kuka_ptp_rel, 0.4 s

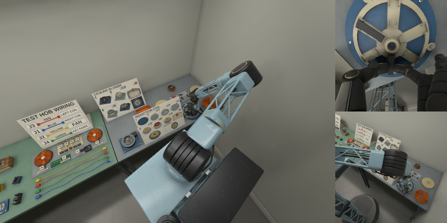R joints 84 80 35 97 97 -37 -45, 390 -521 27, -4 0 -100, -67 -75 3, 7, tips 0 -17 158, 30 114 166, 0 14 160, -30 114 165. Torso joints 852. Base. Camera -6 155 1132, 43 -38 -82, -67 -75 0

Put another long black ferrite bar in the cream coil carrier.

PTP_REL {A1 -0.14, A2 0.21, A3 -0.15, A4 -0.10, A5 -0.20, A6 0.15, A7 0.22}
GRIP(0.0)
